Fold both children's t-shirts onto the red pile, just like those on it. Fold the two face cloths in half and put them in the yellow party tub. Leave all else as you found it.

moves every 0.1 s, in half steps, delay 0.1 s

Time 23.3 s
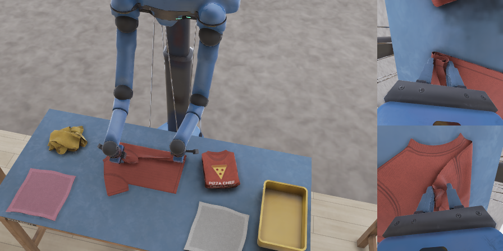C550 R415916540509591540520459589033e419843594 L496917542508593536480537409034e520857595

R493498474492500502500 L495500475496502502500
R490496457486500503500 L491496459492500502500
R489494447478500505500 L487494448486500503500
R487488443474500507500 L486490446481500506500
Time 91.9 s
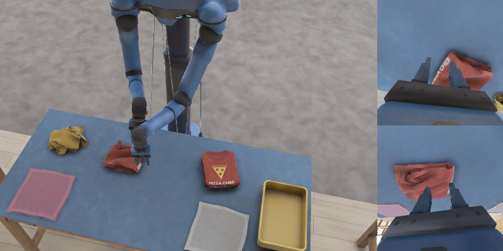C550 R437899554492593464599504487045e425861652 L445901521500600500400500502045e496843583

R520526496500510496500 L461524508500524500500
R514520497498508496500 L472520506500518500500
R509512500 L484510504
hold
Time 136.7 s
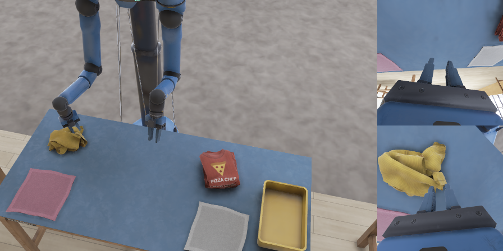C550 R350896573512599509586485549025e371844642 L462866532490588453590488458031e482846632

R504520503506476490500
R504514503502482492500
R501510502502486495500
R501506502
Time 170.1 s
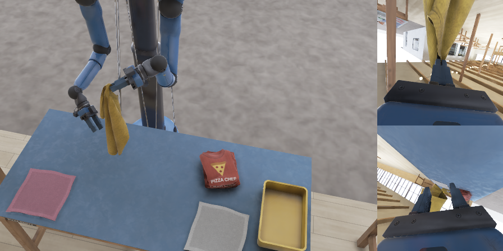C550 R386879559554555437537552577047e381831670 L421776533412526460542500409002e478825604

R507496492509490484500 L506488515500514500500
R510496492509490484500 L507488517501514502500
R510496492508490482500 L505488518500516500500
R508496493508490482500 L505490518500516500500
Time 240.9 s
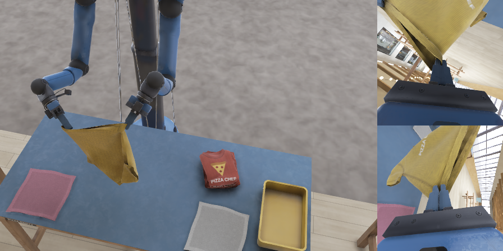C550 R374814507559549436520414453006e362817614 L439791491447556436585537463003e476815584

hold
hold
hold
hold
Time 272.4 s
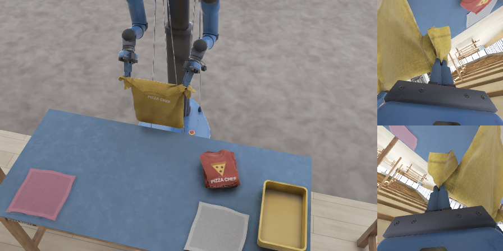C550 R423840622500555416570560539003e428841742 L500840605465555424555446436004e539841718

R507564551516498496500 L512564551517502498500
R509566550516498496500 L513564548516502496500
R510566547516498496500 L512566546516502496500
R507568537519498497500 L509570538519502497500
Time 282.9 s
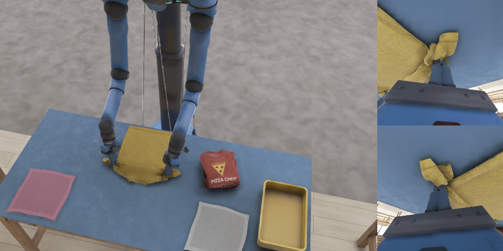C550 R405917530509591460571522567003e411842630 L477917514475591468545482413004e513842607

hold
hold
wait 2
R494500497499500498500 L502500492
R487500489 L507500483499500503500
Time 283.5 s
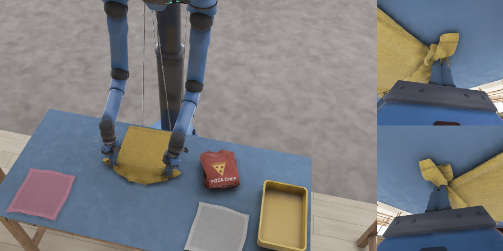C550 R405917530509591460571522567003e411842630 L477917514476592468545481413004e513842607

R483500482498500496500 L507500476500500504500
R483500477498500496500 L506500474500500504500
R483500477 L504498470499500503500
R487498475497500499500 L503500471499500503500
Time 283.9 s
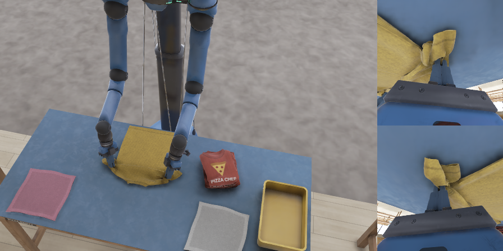C550 R401917527511591459572521566003e409841626 L479917509473591468546483413004e513840603

R489500476496500500500 L499498473496500502500
R489500476496500500500 L498498476496500500500
R490498482 L498498480
R495498487498500501500 L500500487498500501500
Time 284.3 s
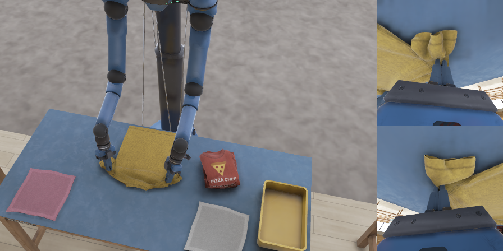C550 R399917521511589457572523566003e407839621 L478917503472590466546481413004e512838597

hold
hold
hold
hold
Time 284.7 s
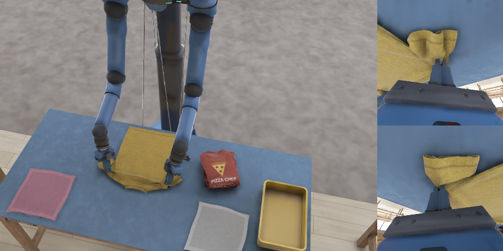C550 R398917519511589456572524566003e407838619 L478917501471589465546481413004e512837595

R498500501500500500533 L500500500499500498532
hold
hold
hold
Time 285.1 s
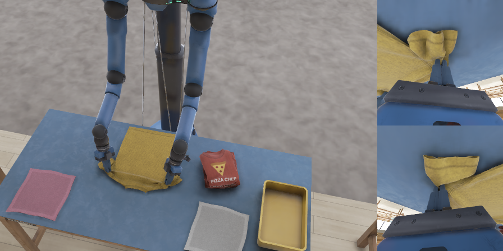C550 R398917519511589456572524566003e407838619 L478917501472589465546480413004e511837596

R500498500
hold
hold
hold
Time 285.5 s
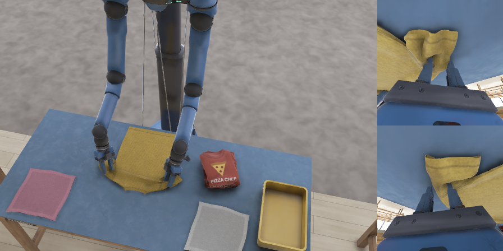C550 R398917519511589456572524566036e407838619 L478917501472589465546480413036e511837596

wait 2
R500486500 L501486502
R498464501 L503464501
R497446504502504499500 L502446499501498502500
R499436510504510498500 L498436501
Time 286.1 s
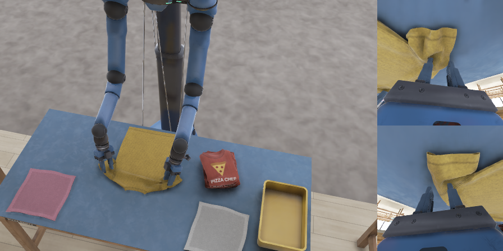C550 R398914519511589456572524566036e407839620 L479914502472589465546480413036e512838597

R502436524504516495500 L487436509503496501500
R507440542506520494500 L471442518505494502500
R511446562508524493500 L457448526505494502500
R515452581509526491500 L448454533504492503500
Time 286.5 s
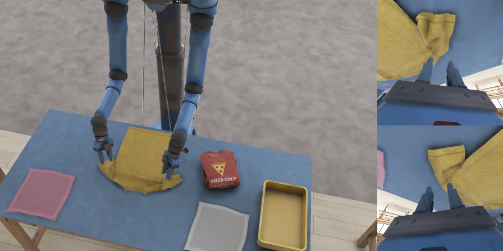C550 R399900525509590458579519558036e409841628 L476900503472590466549483415036e512839601

R517460589509526491500 L441460537504492503500
R519468590510526492500 L439464538505494502500
R520476587508528493500 L441470534506494503500
R521482580505530493500 L446474530505492504500
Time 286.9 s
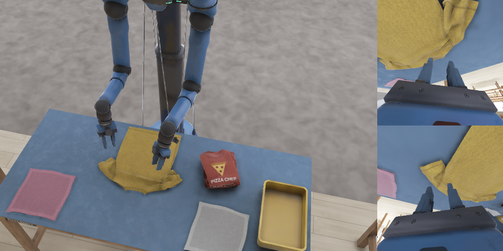C550 R402890543506592462590511542036e412845644 L463891511473590467554486417036e509840604

R522486577504530495500 L447478529505490504500
R524490578504528495500 L448480531505490504500
R528490576504530495500 L446478530503490505500
R531490577504530495500 L444480531505490504500
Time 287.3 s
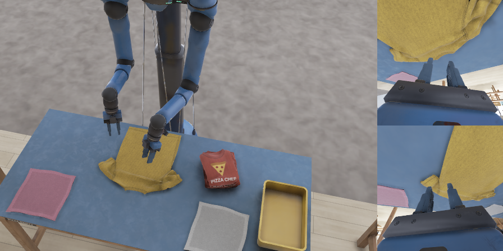C550 R407887561502593464598506520036e415845660 L451886518472591468560491421036e506840606

R532492578503530496500 L444482531505490504500
R533494578503530496500 L444486531505490504500
R534494575504528495500 L446488530505492504500
R535496572503526494500 L447492529503492505500
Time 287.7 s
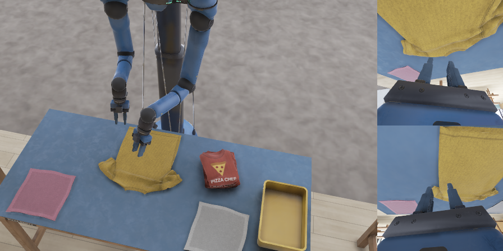C550 R414885578496594467600503497036e413842677 L438882525472591469567495426036e501840607

R531498561503522496500 L456496524503492505500
R522500545501516497500 L467498518504494503500
R513500527501510497500 L480498509
R506500511 L492500502
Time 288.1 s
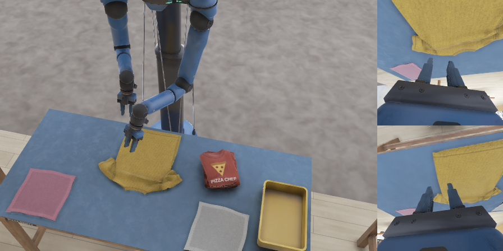C550 R420884592493595469598500480036e406838687 L428881530471591470571499430036e498839607

hold
hold
hold
R500504500 L501502502
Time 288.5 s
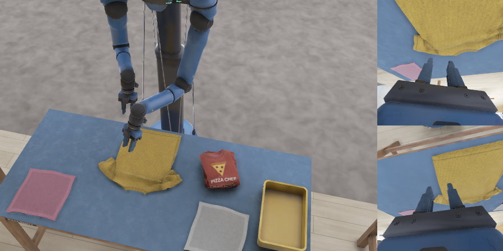C550 R421884593493595469598500479036e405838688 L427881530471591470571499430036e497839607

R500514500e499516498 L501514502e501516502
R500530500e499534498 L500530500e500534500
R500542500e500542500 L500544500e500544500
R500550500e498542501 L499550498e501542502
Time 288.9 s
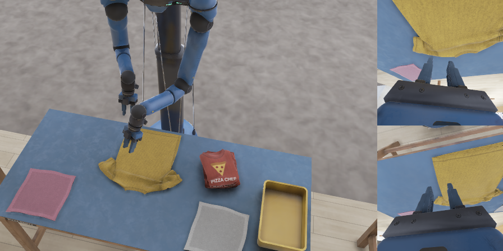C550 R421888593493595470598500479036e405842688 L427884531471591470571499430036e497843607

R500550500e498540501 L500548500e501542502
R500544500e500540500 L500542500e501542502
R501540502e500540500 L500540500e501542502
R501538502e500540500 L500538500e500542500
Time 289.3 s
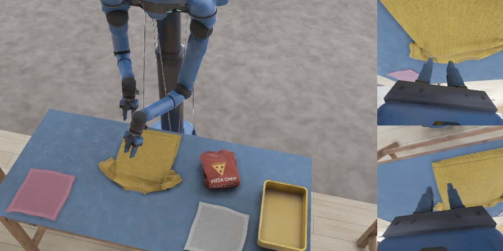C550 R421899593493595470598500479036e405851688 L427895530471591470571499430036e498852607

R500538500e499542498 L500538500e500542500
R500536500e499542498 L500536500e500542500
R500526500e501540497 L500526500e500540500
R500512500 L500512500
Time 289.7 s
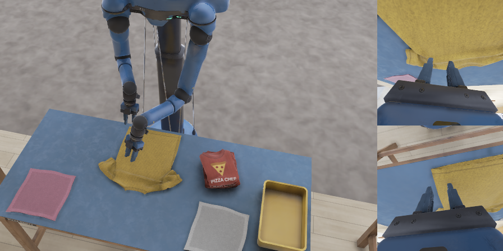C550 R421907593493595470598500479036e405860688 L427904531471591470571499430036e497861607

L500502500
hold
hold
hold
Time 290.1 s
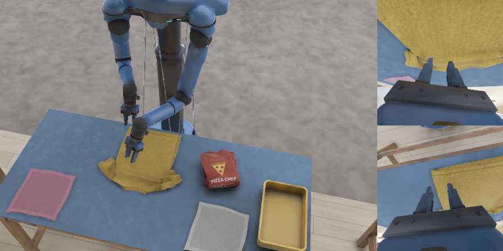C550 R421909593494595469598500479036e405863688 L427905530471591470571499430036e497864607

L480502502
R499502503 L458502502500502500500
R501504506 L441504500500504500500
R502506508500502500500 L432508501500504500500
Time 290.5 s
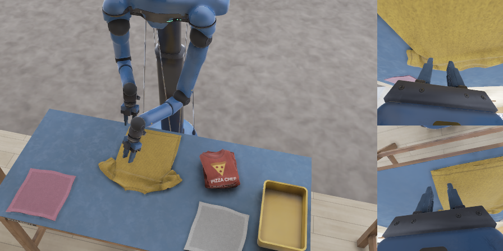C550 R421909593493595470598500479036e405863688 L423906531471591470571499429036e495863605

R504510507 L428510503502504499500
R504512507 L430512502503506501500
R504512507 L432516501501506502500
R504514507 L435518502500506500500
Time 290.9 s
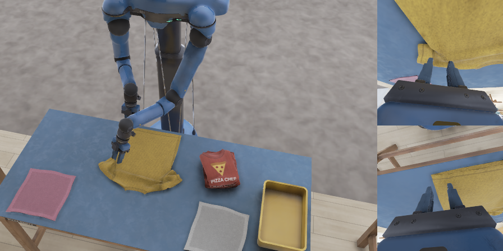C550 R421911595493595470598500478036e404862690 L407908531470591472568500427036e485857600

R504518507 L439522501500506500500
R505522509 L445526500
R504518507 L460522501500504500500
R502514504 L473516501
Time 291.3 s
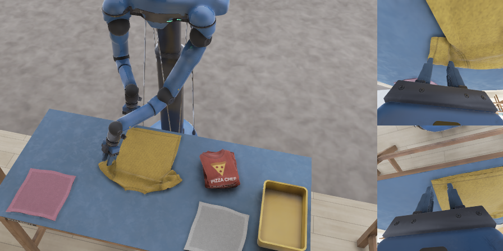C550 R422915597493595470598500478036e402861691 L394913531469591473565500424036e474849595

L488508500
R503500501 L498502501
hold
hold
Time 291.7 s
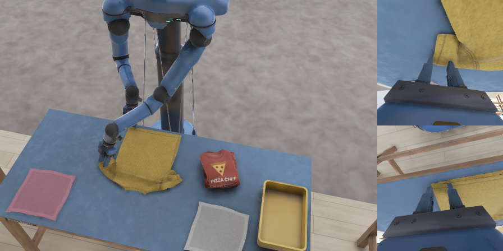C550 R423917597493595470598500478036e402861691 L390916531469591474564500423036e470846594

R500502500 L500500500
R501506497 L500506496500502500500
R503510496 L501510490
R503512496 L503508489
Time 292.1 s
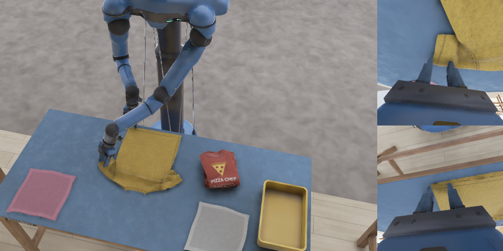C550 R423918597493595470598500478036e402861691 L390916531469591474564500423036e470845593

R503512496503498501500 L503506494
R503508496 L503504496
R501506497500500500500
R499506498
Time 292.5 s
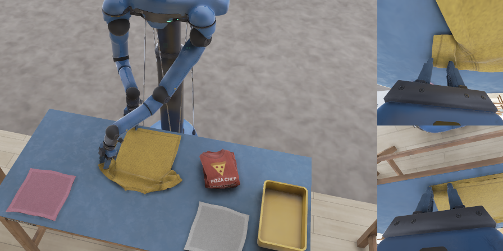C550 R423920596493595471598500479036e402862689 L390918529469591474564500423036e470844592

L500500500
R499508498 L499504498
L496506497
R498506501
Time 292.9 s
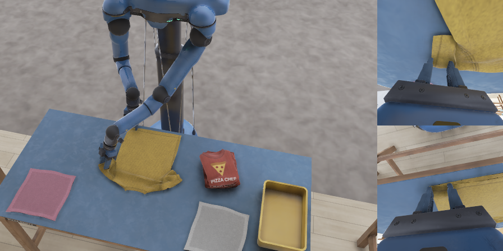C550 R423920596493595470598500478036e402862689 L391918529469591474564500423036e469844592

L499504498
L499504498
hold
hold
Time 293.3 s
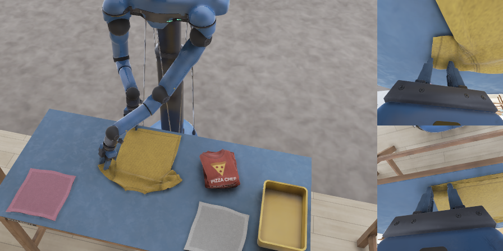C550 R423920596493595470598500478036e402862689 L390919528469591474564500423036e469843591

R499508498500500500492 L500502500500500500492
hold
R498506501 L499504498
R498506501500500500492 L499504498500500500492
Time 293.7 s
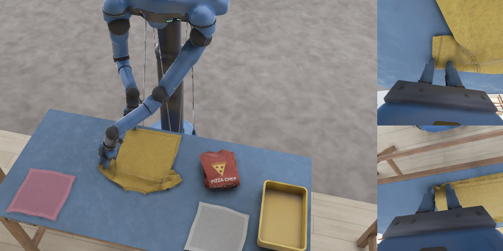C550 R423920596493595470598500478028e402862689 L390919529468591474564500423028e469843591

L499502498
R500506500500500500492 L500504500500500500492
hold
R498506501501500502494 L500504500500500500494
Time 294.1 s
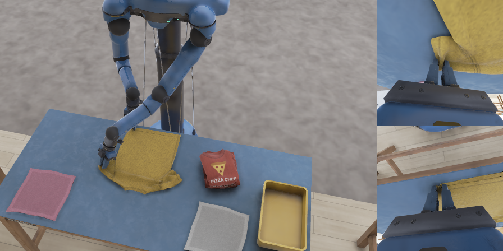C550 R423920596493595470598500478013e402862689 L390919528468591474564500423014e468842591

hold
R500506500502500499497 L500506500500500500497
hold
hold
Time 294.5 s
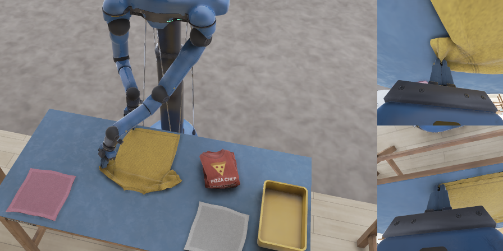C550 R423920596493595470598500478004e402862689 L390919528468591474564500423004e468842591

hold
R498506501500500500497 L500506500502500499497
hold
hold
hold
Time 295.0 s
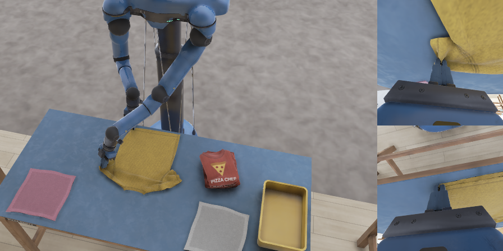C550 R423920596493595470598500478003e402862689 L390919528468591474564500423003e468842591

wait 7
R500498500501500502500 L504488500504494503500
R502490499502500504500 L511470499508486507500
R507480496503500505500 L518456495511480512500
R511474496501502506500 L524448494512478514500
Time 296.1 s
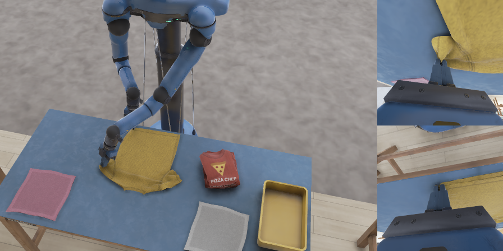C550 R424919596492595471598502478003e402862689 L391915528466591475569506428003e471845592

R515474499501502506500 L533448493514476513500
R515478499501500506500 L536454491514476513500
R518480495503500505500 L544460489513478511500
R519480494503502505500 L551466488513478511500
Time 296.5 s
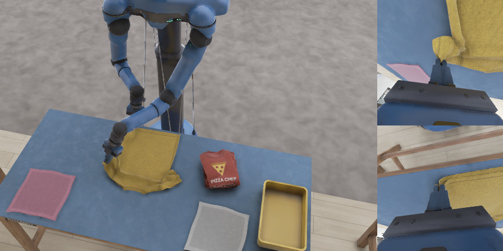C550 R427913595487595472597507478003e400864684 L399904526461590478579520442003e479851594

R524484494 L556472485511478512500
R527488495500500504500 L559478486511480512500
R525492495501500506500 L561484487513480511500
R524494494503500505500 L560492485512480509500
